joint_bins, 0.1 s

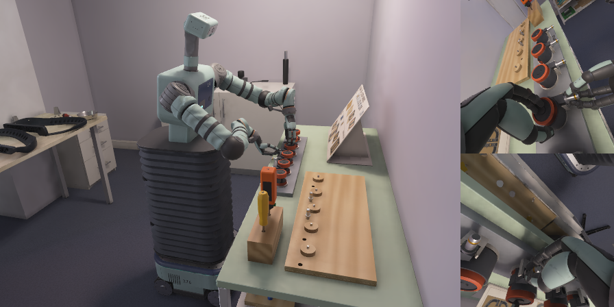R joints 61 25 -84 118 36 -107 -31, 436 13 45, 100 2 -9, -9 34 -94, 3, tips 14 30 104, 20 44 105, 5 48 106. L joints 57 35 -42 103 90 -96 32, 484 49 89, -8 12 -99, -49 86 15, 35, tips 13 -18 104, 21 -66 106, 5 -65 106. Torso joints 226. Base. Camera 676 -1412 661, -29 87 -40, 96 29 -5

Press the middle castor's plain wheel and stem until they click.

128 128 128 128 128 128 128 20 128 126 128 128 129 128 128 129 128 130 129 128 129 130 127 130 109 128 128 128 128 131 127 128 130 127 128 128 128 128
